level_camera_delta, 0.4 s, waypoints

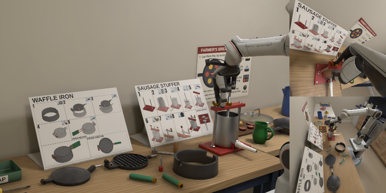R 353 452 1810, 6 100 4, -10 -3 99, 25, tips 21 34 176, 21 100 178, 9 62 104, -14 58 93, -31 56 84. Base. Camera 691, 1 24 97, 100 -4 0

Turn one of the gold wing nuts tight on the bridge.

R508500481497502508499t500500500i500499500m500500500r500500501l500500500 B500500500
